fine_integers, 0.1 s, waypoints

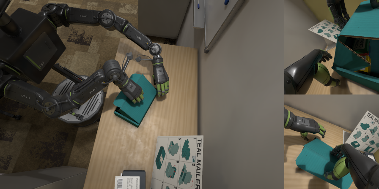R 612 -1 962, -19 13 -97, 97 -11 -21, 66, tips 15 7 124, 21 87 125, 4 89 125, -12 85 121, -28 84 109. L 723 106 875, 19 -28 -94, -57 75 -34, 80, tips 15 1 124, 21 -94 126, 4 -95 125, -12 -94 121, -27 -95 107. Base. Camera 747 -278 1689, -11 36 -93, 93 38 4
61221,-98,96240,-21881,-19300,891,6608,1511,677,12438,2085,8681,12543,424,8888,12507,-1232,8483,12136,-2768,8408,10915,72309,10636,87487,-9479,28551,-5031,8021,1510,91,12421,2091,-9404,12550,396,-9454,12523,-1243,-9429,12128,-2738,-9516,10694,0,0,0

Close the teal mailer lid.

61177,-81,96188,-21875,-19287,897,6317,1481,841,12444,2083,8611,12542,415,8678,12513,-1237,8393,12136,-2773,8493,10908,72182,9620,85052,-9466,28492,-5084,7959,1517,92,12423,2086,-9377,12546,401,-9481,12520,-1239,-9447,12127,-2732,-9541,10707,5,-1,4
